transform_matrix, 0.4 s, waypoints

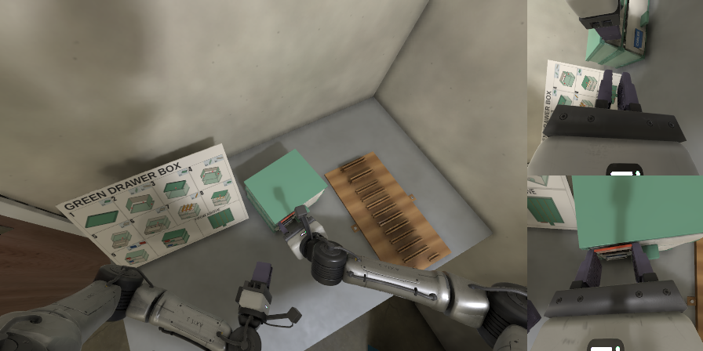R 393 -12 130, 53 55 -65, 79 -61 12, 49. L 251 27 135, 96 4 -26, -24 -28 -93, 13. Base. Head 17 66. Camera 217 18 815, 39 12 -91, 30 -95 0
right matrix: 0.324 0.786 0.526 0.393 0.572 -0.606 0.553 -0.012 0.753 0.122 -0.646 0.130; gripper: 0.049
left matrix: 0.114 -0.240 0.964 0.251 -0.960 -0.277 0.044 0.027 0.257 -0.930 -0.262 0.135; gripper: 0.013
base: 0.000 0.000 0.000
head: 0.302 1.149

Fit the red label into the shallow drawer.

right matrix: 0.389 0.793 0.469 0.395 0.548 -0.608 0.574 -0.013 0.741 0.034 -0.671 0.126; gripper: 0.046
left matrix: 0.116 -0.235 0.965 0.250 -0.961 -0.272 0.049 0.027 0.251 -0.933 -0.258 0.135
